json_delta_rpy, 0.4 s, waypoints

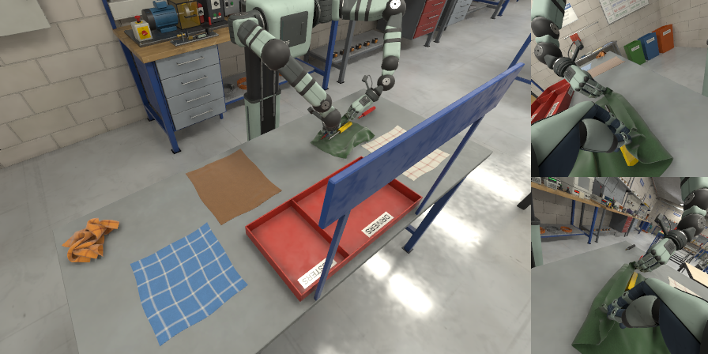R 418 -37 58, -41 -5 -91, -12 99 0, 0, tips 13 37 105, 19 44 106, 5 42 106, -11 38 102. L 394 143 61, -39 -6 -92, -13 99 -1, 0, tips 12 -35 105, 16 -45 105, 4 -40 106, -11 -38 102. Base. Camera 1059 -794 770, -57 39 -72, 58 82 -1

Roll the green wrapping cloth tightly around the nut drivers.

{"right": {"position": {"x": 15.6, "y": 1.8, "z": -4.2}, "rotation": {"roll": -0.6, "pitch": 3.5, "yaw": 0.0}, "thumb": {"thumb_x": 3.6, "thumb_y": 28.8, "thumb_z": -15.1}, "index": {"index_x": -3.5, "index_y": -20.8, "index_z": -10.3}, "middle": {"middle_x": -0.3, "middle_y": -9.6, "middle_z": -5.6}, "ring": {"ring_x": 0.0, "ring_y": -0.2, "ring_z": -0.1}}, "left": {"position": {"x": 15.1, "y": 1.6, "z": -5.7}, "rotation": {"roll": -0.6, "pitch": 4.0, "yaw": -0.1}, "thumb": {"thumb_x": 4.9, "thumb_y": -28.8, "thumb_z": -15.1}, "index": {"index_x": -0.2, "index_y": 16.1, "index_z": -7.5}, "middle": {"middle_x": -0.1, "middle_y": 9.8, "middle_z": -5.6}, "ring": {"ring_x": 0.0, "ring_y": -0.7, "ring_z": 0.0}}}
